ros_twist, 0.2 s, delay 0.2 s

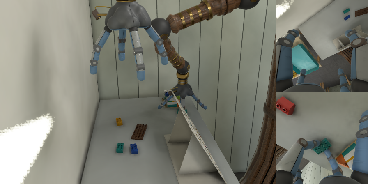R 285 -503 26, -1 0 -100, -38 -92 0, 29, tips 0 -24 179, 145 0 158, 0 25 179, -142 0 161. L 773 152 551, 0 0 -100, 0 -100 0, 195, tips 0 110 179, 110 0 179, 0 -110 179, -110 0 179. Camera 964 912 769, -25 -90 -37, -96 28 -5

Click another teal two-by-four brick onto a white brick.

right_twist: {linear: {x: 0.000, y: 0.000, z: 0.081}, angular: {x: 0.00, y: 0.00, z: 0.00}}
right_gripper: {position: 0.011}
right_thumb: {thumb_x: 0.000, thumb_y: 0.048, thumb_z: -0.030}
right_index: {index_x: -0.032, index_y: 0.000, index_z: 0.024}
right_middle: {middle_x: 0.000, middle_y: -0.066, middle_z: -0.045}
right_ring: {ring_x: 0.034, ring_y: 0.000, ring_z: 0.031}
left_twist: {linear: {x: 0.000, y: 0.000, z: 0.000}, angular: {x: 0.00, y: 0.00, z: 0.00}}
left_gripper: {position: 0.195}
left_thumb: {thumb_x: 0.000, thumb_y: 0.000, thumb_z: 0.000}
left_index: {index_x: 0.000, index_y: 0.000, index_z: 0.000}
left_middle: {middle_x: 0.000, middle_y: 0.000, middle_z: 0.000}
left_ring: {ring_x: 0.000, ring_y: 0.000, ring_z: 0.000}
